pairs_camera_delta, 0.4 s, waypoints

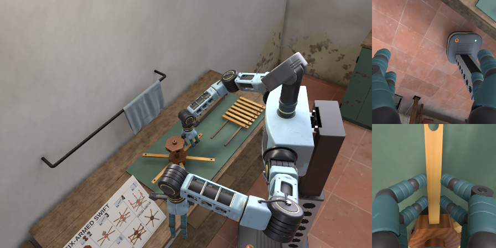R 29 115 1721, 13 68 72, 73 42 -53, 11, tips 19 -14 129, 19 14 130, -19 14 130, -19 -14 130. L -11 304 985, 11 68 73, 17 -74 65, 112, tips 19 66 131, 19 -66 131, -19 -66 131, -19 66 131. Base. Camera 1404, -11 -68 -73

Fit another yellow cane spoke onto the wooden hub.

R: position x=+31 y=+33 z=-36 rotation rx=+3.6 ry=+19.7 rz=+21.7 grip=-11 thumb thumb_x=+0 thumb_y=+20 thumb_z=-9 index index_x=+0 index_y=-33 index_z=-21 middle middle_x=+0 middle_y=-33 middle_z=-21 ring ring_x=+0 ring_y=+33 ring_z=-21 | L: position x=+1 y=+0 z=+0 rotation rx=+0.0 ry=-0.1 rz=+0.1 | base forward=+0 left=+0 turn_left=+0.0
